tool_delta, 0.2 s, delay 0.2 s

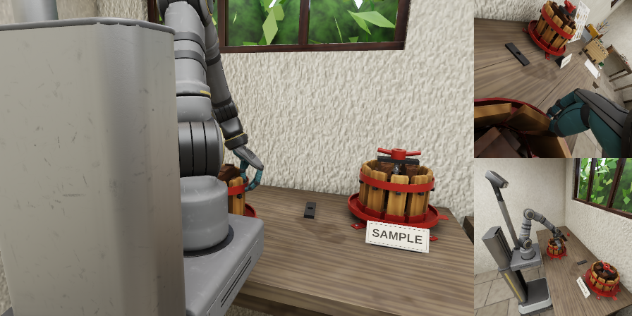R 28 300 829, -21 98 6, 93 22 -30, 0, tips 13 33 105, 19 44 105, 3 42 105. Base. Camera 444, 0 26 97, 100 0 0

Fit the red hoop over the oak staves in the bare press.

R500499502500500500506t500494500i500505500m502507500 B500500500
